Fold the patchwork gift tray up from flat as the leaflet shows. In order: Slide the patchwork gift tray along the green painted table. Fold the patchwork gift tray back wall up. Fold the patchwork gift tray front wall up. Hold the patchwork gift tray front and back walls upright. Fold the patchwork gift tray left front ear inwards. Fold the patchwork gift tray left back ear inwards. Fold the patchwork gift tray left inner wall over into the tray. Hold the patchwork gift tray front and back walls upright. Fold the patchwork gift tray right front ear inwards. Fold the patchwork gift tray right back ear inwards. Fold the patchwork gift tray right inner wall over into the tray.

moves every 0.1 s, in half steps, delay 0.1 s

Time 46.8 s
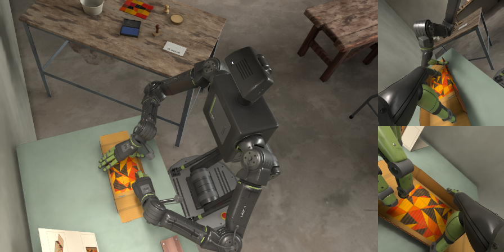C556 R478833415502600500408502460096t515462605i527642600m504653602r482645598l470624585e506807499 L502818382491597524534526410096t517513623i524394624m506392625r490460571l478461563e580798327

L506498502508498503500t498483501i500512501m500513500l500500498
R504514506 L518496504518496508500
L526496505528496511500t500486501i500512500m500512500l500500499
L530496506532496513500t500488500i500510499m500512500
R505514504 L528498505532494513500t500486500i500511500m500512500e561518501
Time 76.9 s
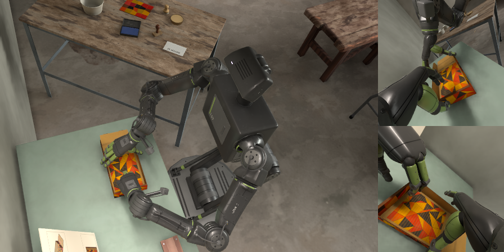C556 R478823416503600501408504460096t516474616i525624615m505634617r485597620l472602601e503804496 L488818384491597521542523412050t515486625i524421626m506421625r490460566l478460559e568796331

Rt501510505i499487506m500480505r504465451l506453458
Rt500505502m500492501r501494474
Rl501500487
Rr500500498
Rr500500498 Lt500506501i500492500m500496500r500500501
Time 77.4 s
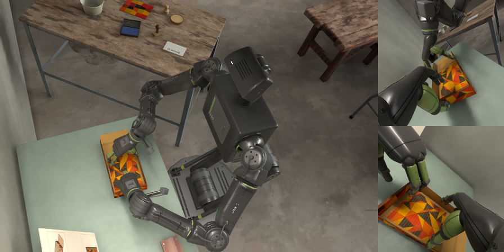C556 R478823416503600501408504460096t515488623i524605625m506607625r490540568l479539562e503804496 L488818384491597521542523412050t515486625i524421626m506421625r490460566l478460559e568796331

Rl500500498 Lt499522499i499474495m500483498r499498515l501502507
Lt500539491i498460488m499466492r497476542l499495529
Lt500541483i497462484m498459486r494435545l495461545
Lt499530484i498475487m498466485r498413521l487424525
Lt500515488i499487491l489424499
